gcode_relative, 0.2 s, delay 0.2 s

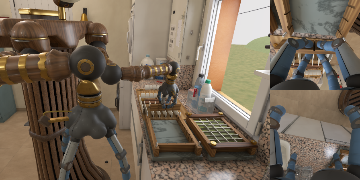R 615 -470 322, 0 0 -100, 0 100 0, 195, tips 0 -110 179, 109 0 179, 0 109 179, -109 0 179. L 595 324 169, -11 15 -98, -14 -98 -13, 22, tips 0 21 178, 21 1 178, -1 -21 178, -21 -2 178. Base. Camera 895 -788 697, -41 84 -35, 89 45 4

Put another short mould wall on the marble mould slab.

T1 G91 G1 X0.6 Y0.8 Z0.0
T2 G91 G1 X-0.3 Y0.2 Z-7.5 A-0.2 B-0.1 C-0.2 S7.0
